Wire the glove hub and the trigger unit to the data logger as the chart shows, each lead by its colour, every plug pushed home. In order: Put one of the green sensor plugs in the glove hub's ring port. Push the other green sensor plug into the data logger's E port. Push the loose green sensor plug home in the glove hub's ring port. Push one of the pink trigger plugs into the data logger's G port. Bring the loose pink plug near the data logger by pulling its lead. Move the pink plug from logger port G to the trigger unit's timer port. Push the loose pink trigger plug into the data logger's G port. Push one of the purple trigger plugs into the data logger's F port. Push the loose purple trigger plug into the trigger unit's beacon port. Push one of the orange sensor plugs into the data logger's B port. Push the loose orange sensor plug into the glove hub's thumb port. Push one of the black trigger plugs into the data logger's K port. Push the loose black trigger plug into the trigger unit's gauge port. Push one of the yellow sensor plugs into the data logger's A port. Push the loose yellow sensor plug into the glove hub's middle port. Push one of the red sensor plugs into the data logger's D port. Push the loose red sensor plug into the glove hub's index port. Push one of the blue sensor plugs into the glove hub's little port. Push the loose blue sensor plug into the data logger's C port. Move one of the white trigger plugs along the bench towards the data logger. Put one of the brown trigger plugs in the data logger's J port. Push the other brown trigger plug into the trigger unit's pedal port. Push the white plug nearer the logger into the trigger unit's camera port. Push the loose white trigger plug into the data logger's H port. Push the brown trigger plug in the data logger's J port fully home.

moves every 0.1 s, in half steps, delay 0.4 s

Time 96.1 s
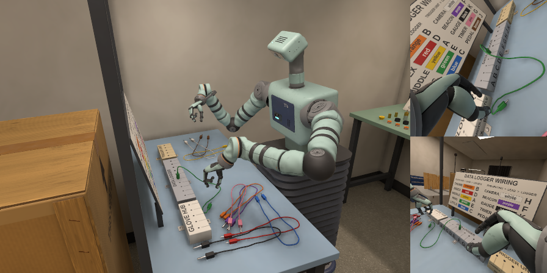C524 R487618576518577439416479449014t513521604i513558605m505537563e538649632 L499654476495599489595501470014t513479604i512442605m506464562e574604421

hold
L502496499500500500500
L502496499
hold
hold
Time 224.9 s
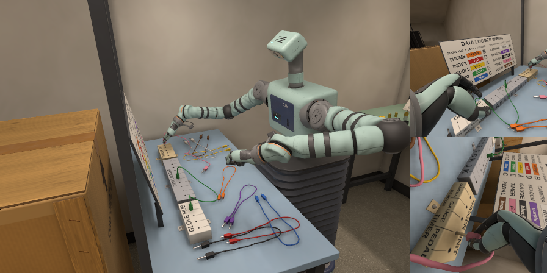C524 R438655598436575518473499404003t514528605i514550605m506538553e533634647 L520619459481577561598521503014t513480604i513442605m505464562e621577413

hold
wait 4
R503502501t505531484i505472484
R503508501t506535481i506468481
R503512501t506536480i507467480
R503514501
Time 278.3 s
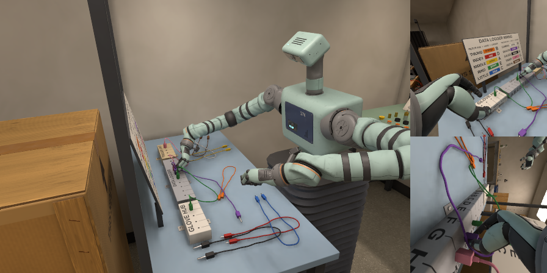C524 R460661526436572473529490405003t511528604i513548605m506538553e533631608 L529619428481577561598521504014t513480604i513442605m505464562e630577382

Rt500492500i500504500m500500502
Rt500493500i500500501m499500503
Rt500493501
Rt500493501i500498500
Rt500493501m500500501
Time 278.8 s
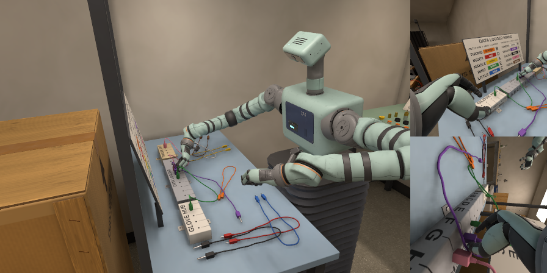C524 R460660525436572473529490405015t513521604i513561605m506537560e533631608 L529619427481577561598521504014t513480604i513442605m505464562e630577382

R500498504t500493501
R504494505t500493501
R510486509t500493501
R520472511
R530458516
R541452511501504497500t499498501
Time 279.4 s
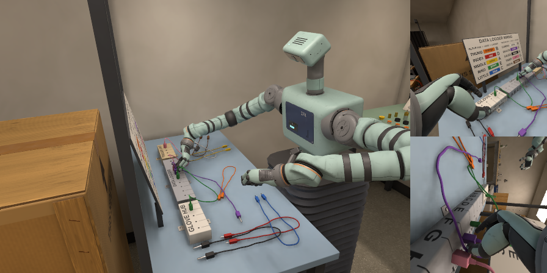C524 R461660525436572473529490405016t513519604i513559605m505536562e533630609 L529619427481577561598521504014t513480604i513442605m505464562e630577382

R553450498504510490500t500503500
R563456480507520480500t500505500e491474510
R576464464508530471500e481484491
R584470452504536464500e472488473
R584472446502542458500e462492455
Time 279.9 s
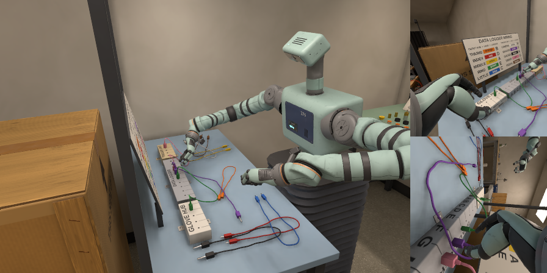C524 R470649527437574477524491403021t513515605i513559605m505536562e534623616 L529618428481577561598521504014t513480604i513442605m505464562e630577382

R575480445499546455500
R562490446495546457500
R547500446491546456500
R532508446486546456500
R524514447482546457500
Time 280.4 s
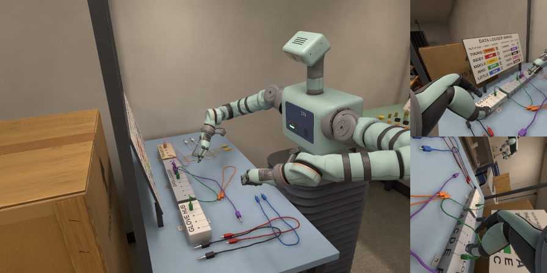C524 R492643515462593499485493401017t513518605i513559605m505536562e526621608 L529619427481577561598521504014t513480604i513442605m505464562e630577382

R521518450480546461500
R519518451476548462500
R521520452473548466500
R526522453470546469500
R531526450468544474500e539570464
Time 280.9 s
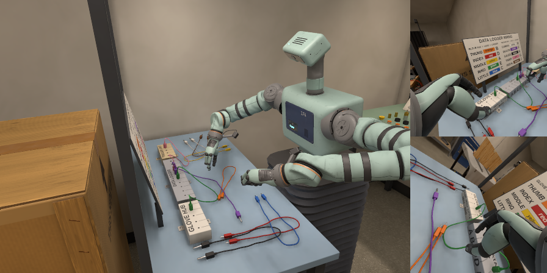C524 R502646500501600494442496419017t513519605i513559605m505536562e521625592 L529619427481577561598521504014t513480604i513442605m505464562e630577382

R540530449467542479500
R549534450468540481500
R551534451470538484500
R547534457472534490500
R538526467478526494500
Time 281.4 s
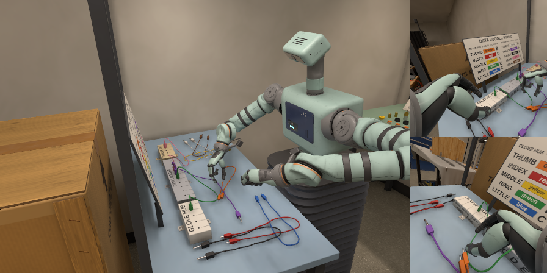C524 R510654484520590461412499452017t513519605i513559605m505536562e529641582 L529619427481577561598521504014t513480604i513442605m505464562e630577382

R528516478486518497500
R515508489491510499500
hold
hold
R501498502
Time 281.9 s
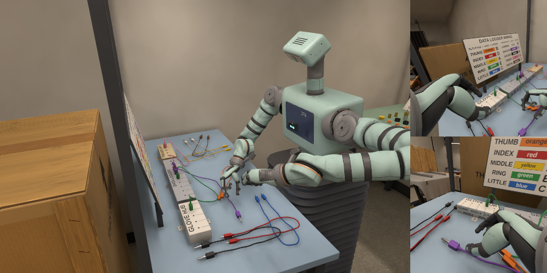C524 R521661472514577438402500479017t513519605i513559605m505536562e547657573 L529619427481577561598521504014t513480604i513442605m505464562e630577382

hold
hold
hold
hold
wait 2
R502496504
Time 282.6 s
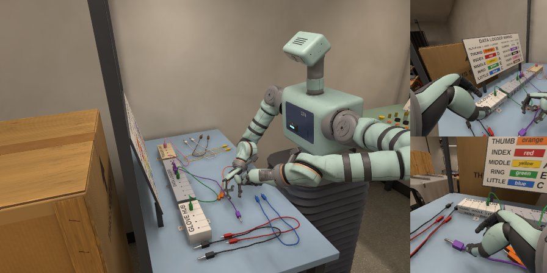C524 R521662471513576436402500480017t513519605i513559605m505536562e548657573 L529619427481577561598521504014t513480604i513442605m505464562e630577382

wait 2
Re493494505
Re460474514
Re427450522
Re417436519
R501496502e419426514
Re424420505
Re437428500
hold
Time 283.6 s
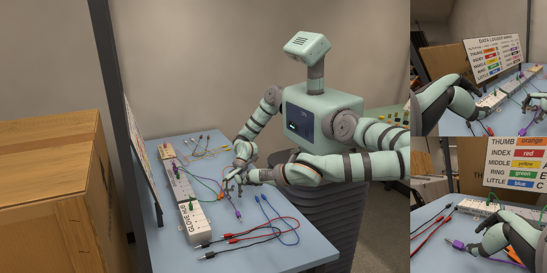C524 R522662471512576436402500480017t513519605i513559605m505536562e535648577 L529619427481577561598521504014t513480604i513442605m505464562e629577382

Re487484501
R502496504
hold
hold
R502502495
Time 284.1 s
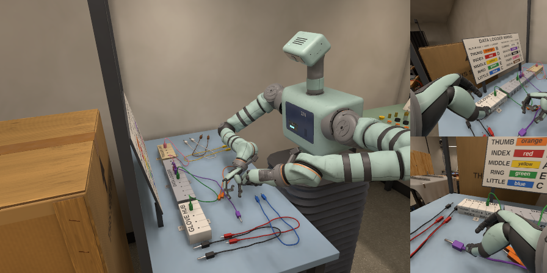C524 R522662471513576436402500480017t513519605i513559605m505536562e523634577 L529619427481577561598521504014t513480604i513442605m505464562e630577382

R505510485498502501500
R507522475
R510530468500504500500
R510534468
R509532475500504500500e511514469
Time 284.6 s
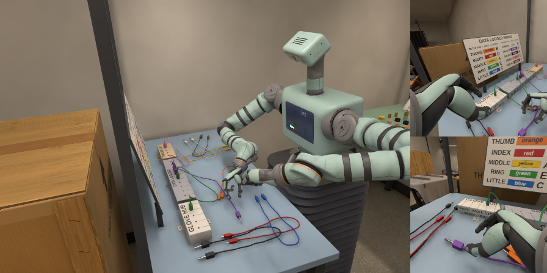C524 R522663470513576436402500480017t513519605i513559605m505536562e524635575 L529619427481577561598521504014t513480604i513442605m505464562e630577382

R505526487
R503520497
R501512502
R501506502
R501502502
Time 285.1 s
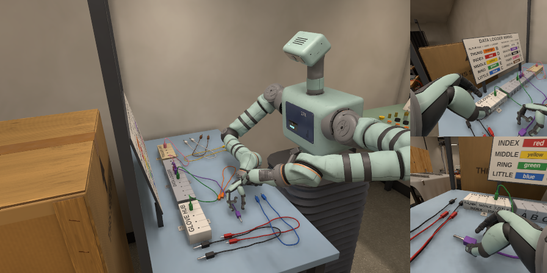C524 R524672462511576436401500483017t513519605i513559605m505536562e527640567 L529619427481577561598521504014t513480604i513442605m505464562e630577382

hold
hold
Rt500504500i500498500
Rt500506500i500496500
Ri500496500
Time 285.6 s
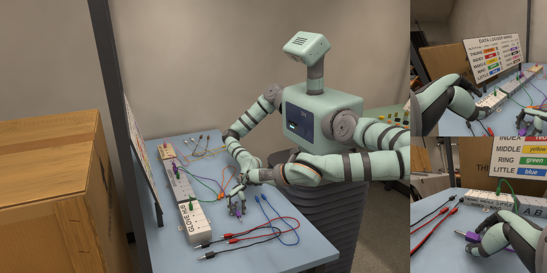C524 R524675462511576436401500484017t513519605i513559605m505536562e528641567 L529619427481577561598521504014t513480604i513442605m505464562e630577382

Rt500505500i500495500
Rt500505500i500495500
Rt500505500i500495500
Rt499505500i500495500
Rt500502499i500499499
Rt500510497i501491497m500500499
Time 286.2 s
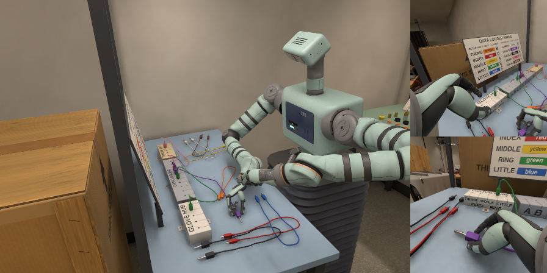C524 R524675462511576436401500484008t513525605i513555605m505536562e528641567 L529619427481577561598521504014t513480604i513442605m505464562e630577382

Rt502519493i503482493m500500497
R501496502t502524490i504477490
R501490502m500500497
R502480504t503524489i504478490m500500497
R502466504
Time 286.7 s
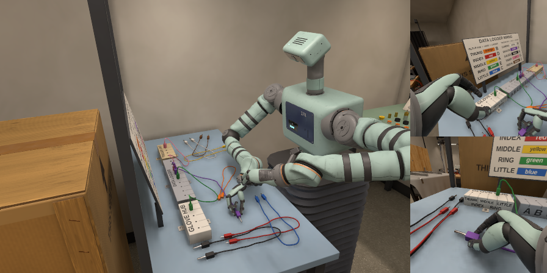C524 R524675462511576436401500484003t513528605i513552605m505537562e528641567 L529619427481577561598521504014t513480604i513442605m505464562e630577382

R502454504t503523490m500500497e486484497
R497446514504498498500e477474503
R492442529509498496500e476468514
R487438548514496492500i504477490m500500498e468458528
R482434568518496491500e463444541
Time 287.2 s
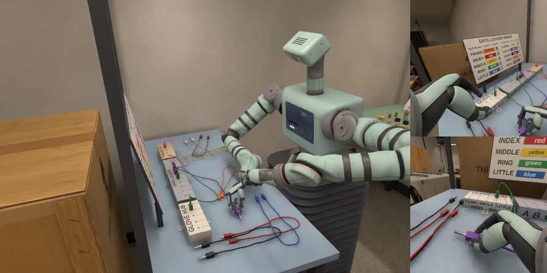C524 R524670462511576436401500484002t513530604i513551605m505537558e526639567 L529619427481577561598521504014t513480604i513442605m505464562e630577382

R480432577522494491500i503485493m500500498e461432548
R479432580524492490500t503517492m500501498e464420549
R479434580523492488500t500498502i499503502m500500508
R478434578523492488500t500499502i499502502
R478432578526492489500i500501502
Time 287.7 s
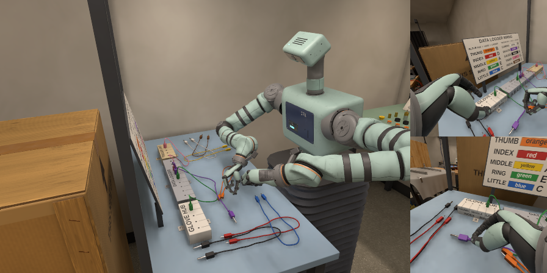C524 R520654475517582445402507481000t512536602i515543603m505537555e518626576 L529619427481577561598521504014t513480604i513442605m505464562e630577382

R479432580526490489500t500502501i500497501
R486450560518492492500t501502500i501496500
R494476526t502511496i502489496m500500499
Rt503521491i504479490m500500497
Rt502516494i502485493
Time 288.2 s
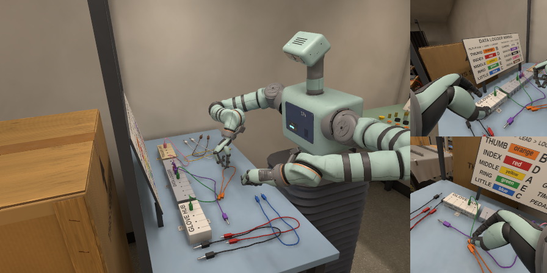C524 R514636497528590466405521477000t512535604i514546606m505537562e513602592 L529619427481577561598521504014t513480604i513442605m505464562e630577382

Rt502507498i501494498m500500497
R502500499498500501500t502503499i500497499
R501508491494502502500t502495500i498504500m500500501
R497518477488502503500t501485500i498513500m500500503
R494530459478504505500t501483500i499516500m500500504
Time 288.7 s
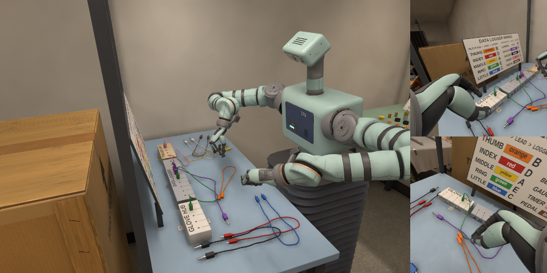C524 R513632502531591472406525476000t511537604i516542605m505537560e513599594 L529619427481577561598521504014t513480604i513442605m505464562e630577382

R492536445468506507500i498514500
R492534432460506508500m500500501
R493534430458506509500
R493536436461504510500
R493542447467502509500
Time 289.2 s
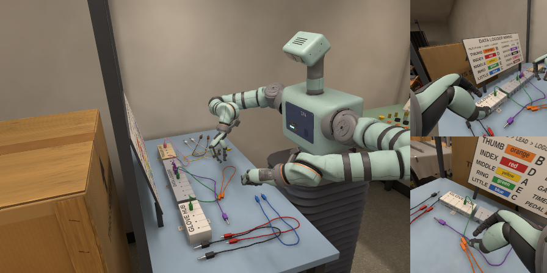C524 R512637494528587461405520476010t512524604i514556606m505537562e514611590 L529619427481577561598521504014t513480604i513442605m505464562e630577382

R495556457474502506500
R497562467480502504500
R498558475484502504500
R497546482488502503500t500501500
R498530490
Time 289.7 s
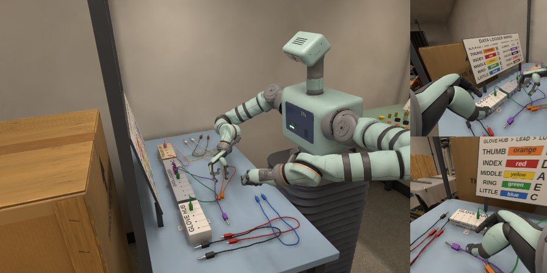C524 R509649476521572433403505474017t513519604i513560605m505537562e524633584 L529619427481577561598521504014t513480604i513442605m505464562e630577382

R500516496496500502500
R502506499
hold
hold
hold
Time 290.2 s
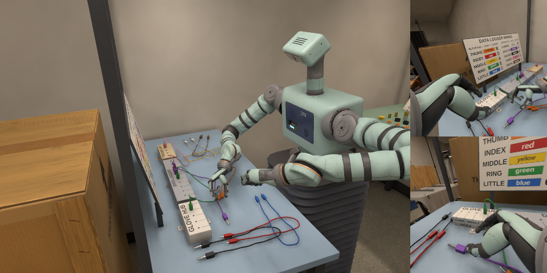C524 R508661469520565426403501475017t513519604i513560605m505537562e530642581 L529619427481577561598521504014t513480604i513442605m505464562e630577382

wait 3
R502502495
R505510487
R509522475e506510474
R512532465e509514464
R510532468e513518464
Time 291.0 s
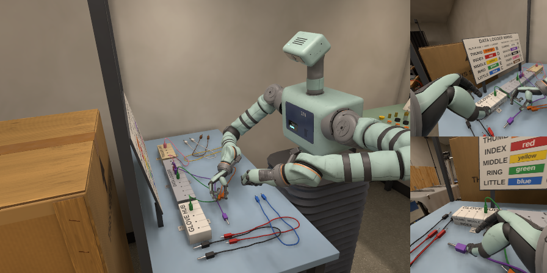C524 R508663468519564426403500475017t513519604i513560605m505537562e531643581 L529619427481577561598521504014t513480604i513442605m505464562e630577382

R509530475498502501500e515516472
R507526486e512512482
R503520497e510508492
R501514502500500500500
R501508502
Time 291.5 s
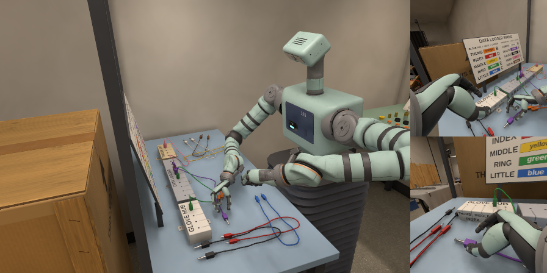C524 R510671460519564426403500475016t513519604i513560605m505537562e534647573 L529619427481577561598521504014t513480604i513442605m505464562e630577382

hold
hold
hold
Rt500504500i500495500
hold
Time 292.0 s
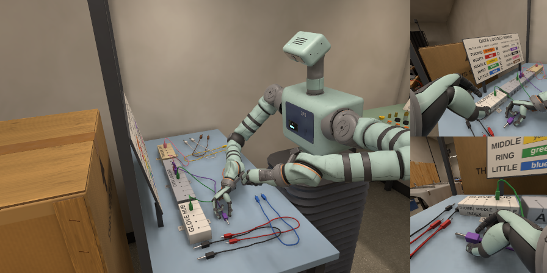C524 R510675459519564425403500475016t513519604i513560605m505537562e535648572 L529619427481577561598521504014t513480604i513442605m505464562e630577382

Rt500504500i500495500
Rt500504500i500494500
Ri500494500
Rt499504500i500494500
Rt500504500i501494500
Rt500501500i501497500
Rt501508497i502490496m500500499
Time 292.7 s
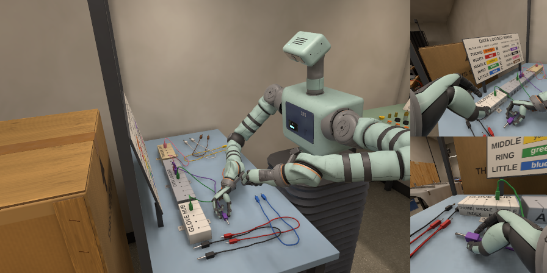C524 R510675459519564425403500475008t513524604i513554606m505537562e535648572 L529619427481577561598521504014t513480604i513442605m505464562e630577382

Rt501517494i503482492m500500497
Rt501514495i502486494
Rt501511497i501491497m500500497
Rm500500497
hold
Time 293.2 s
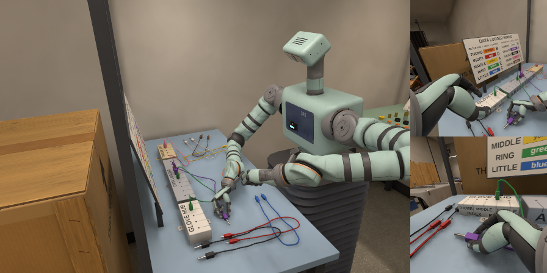C524 R510675459519564425403500475004t513526604i514549606m505537562e535648572 L529619427481577561598521504014t513480604i513442605m505464562e630577382

Rm500500497
hold
hold
R502488504i502490496m500500498
R502478504
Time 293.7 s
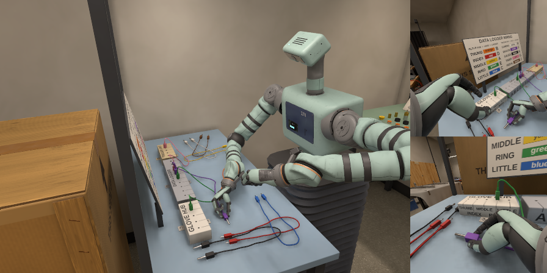C524 R510675459519564425403500475004t513526604i513549605m505537556e535648572 L529619427481577561598521504014t513480604i513442605m505464562e630577382

R501466502
R502454504m500500498
R502448516504496500500
R501444530511490500500
R501436549519484503500t501512496i501489496m500501499e442432537
R502434568526478505500t502514495i502487495
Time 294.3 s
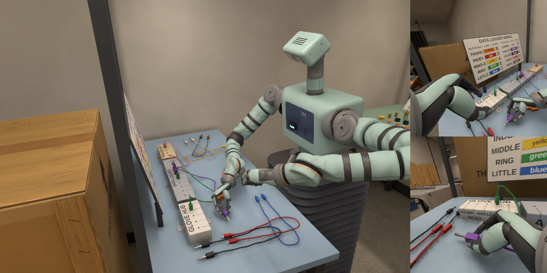C524 R510668459519564425403500475004t513526604i514549605m505537554e533647572 L529619427481577561598521504014t513480604i513442605m505464562e630577382

R504434578530474505500t502517494i502485494
R506432582533472506500t502518493i503482492
R506432582532470509500t502520492i504480491
R504434583532470509500t502522491i503478490
R504434583532472510500t504521492i499477489
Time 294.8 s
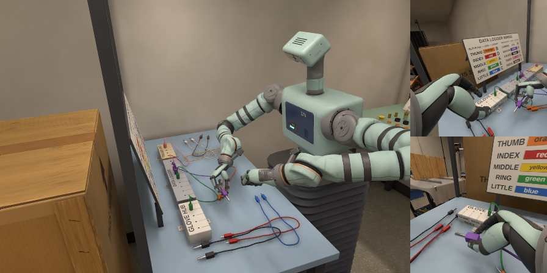C524 R511653475527577443408503461004t513527604i513549605m506538553e520628583 L529619427481577561598521504014t513480604i513442605m505464562e630577382

R506432582531472511500t506521491i502477489
R506434582529470514500i503478489
R506436582528470515500
R504438583528470515500
R500444584526470515500
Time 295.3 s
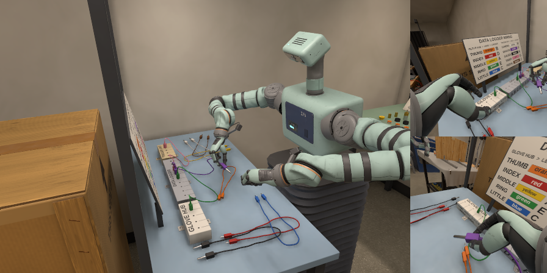C524 R512636498528593475421508440003t512527604i514549605m506538553e514600598 L529619427481577561598521504014t513480604i513442605m505464562e630577382

R486460588522474512500
R475474591519476509500
R466488592516478508500
R458496593516480507500
R456498594515482505500
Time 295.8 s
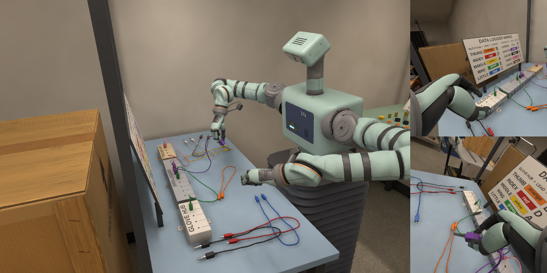C524 R511621522517598504438514423003t514527604i515549605m506538553e522582613 L529619427481577561598521504014t513480604i513442605m505464562e630577382

R458498593514482507500
R458498593514480507500
R458498593514480507500
R460498592513480510500
R459502588513480512500
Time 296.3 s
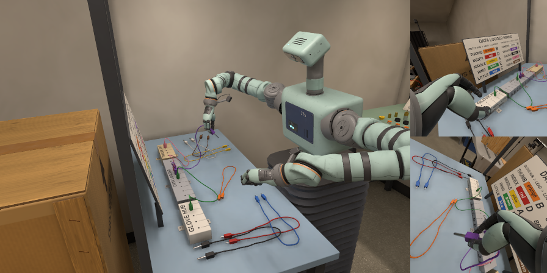C524 R500620548508598520453521415003t514527604i514549605m506538553e536577627 L529619428481577561598521504014t513480604i513442605m505464562e630577382

R450514577513482521500
R440530564512482530500
R432544550509482537500
R425556539508482544500
R423560534506484547500
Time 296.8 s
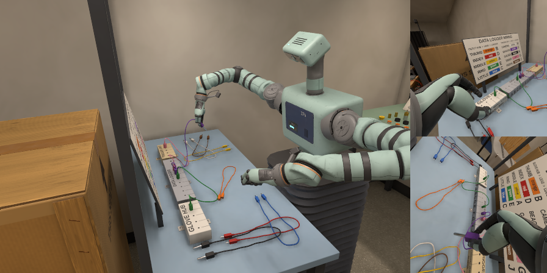C524 R486622572492595531466527410003t514527604i514549605m506538553e546574633 L529619428481577561598521504014t513480604i513442605m505464562e630577382

R425558529503486544500
R427550517496490536500
R431544505487494527500
R436538496482496518500
R440534490480496515500
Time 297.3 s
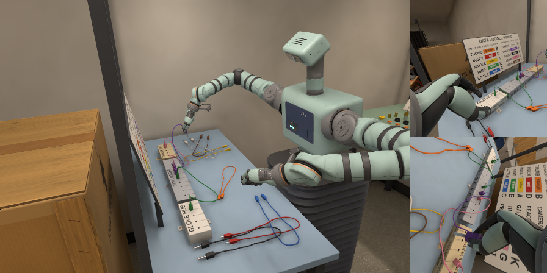C524 R464637584453582533472521406003t514527604i514549605m506538553e547580634 L529619428481577561598521504014t513480604i513442605m505464562e630577382

R450530488484498509500
R463526489489500505500
R479516491493500505500
R491508495
Rt503519493i502481492
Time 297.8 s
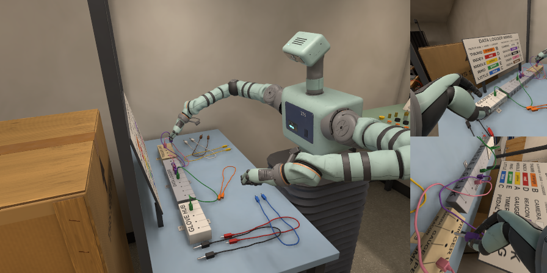C524 R446648583440577519473503404003t514527604i514549605m506538553e540595631 L529619428481577561598521504014t513480604i513442605m505464562e630577382

Rt503512496i501488495
Rt503509497i500490496
hold
Rt501509497
Ri501490497
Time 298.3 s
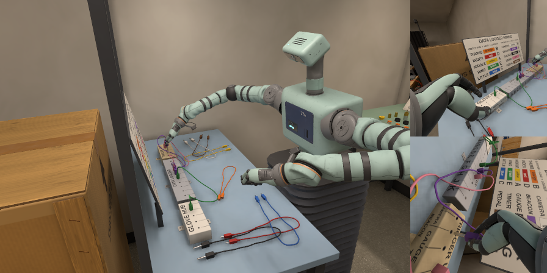C524 R443651582438577517473500404004t515527604i516549606m506538553e538599629 L529619428481577561598521504014t513480604i513442605m505464562e630577382

hold
Rt499510498
hold
hold
hold
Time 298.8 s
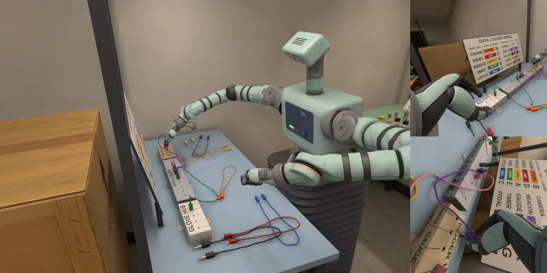C524 R443651582438577517473500404004t517527604i513549605m506538553e538599629 L529619428481577561598521504014t513480604i513442605m505464562e630577382

Rt498509497
R503496497
hold
hold
hold
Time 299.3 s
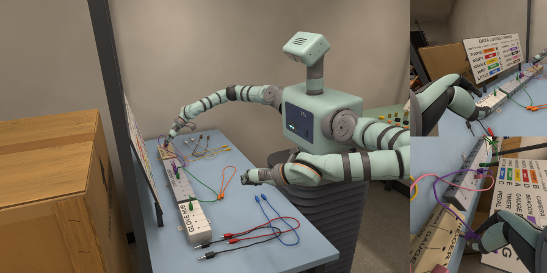C524 R443651582438577517473500404004t516527604i513550606m506538553e538599629 L529619428481577561598521504014t513480604i513442605m505464562e630577382

R503500501503500501500
R505504502506500504500
R507508501507500506500
R505508502507500506500
R503506501504500505500
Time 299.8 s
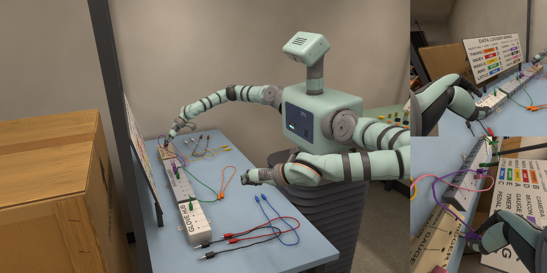C524 R443651582438576518473501404004t515527604i513550606m506538553e538599629 L529619428481577561598521504014t513480604i513442605m505464562e630577382

R499506498503500503500
R497506497
R497504499
R500504500
R503504501
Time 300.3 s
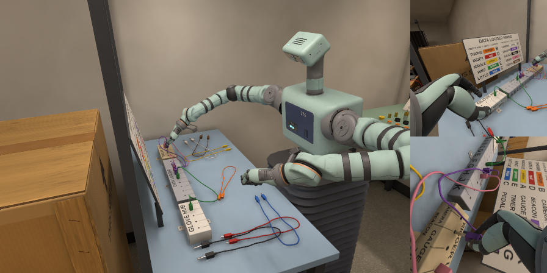C524 R443654582434572521473504404004t515527604i513550606m506538553e538600629 L529619428481577561598521504014t513480604i513442605m505464562e630577382

hold
R504498500
hold
hold
hold
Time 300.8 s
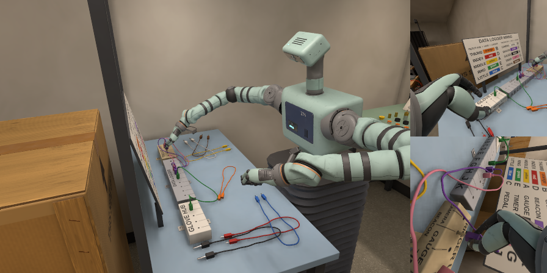C524 R443656582434572522473505404004t515527604i513550606m506538553e538601628 L529619428481577561598521504014t513480604i513442605m505464562e630577382

Rt499509497i502489496
hold
hold
R502502499t500514495i503485494
R502506499t500516495i503484494
R503510501t500517494i503483493
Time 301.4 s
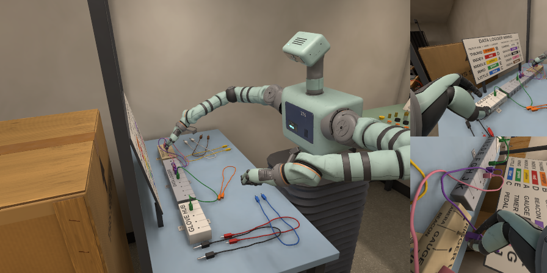C524 R443656582434572522473505404004t514527604i513549605m506538553e538601629 L529619428481577561598521504014t513480604i513442605m505464562e630577382

R502514504
R502518506t501520493i502479491
R502520506t504523491i501476488
R500520506t505526488i502473485
R502522504t506530486i505471483
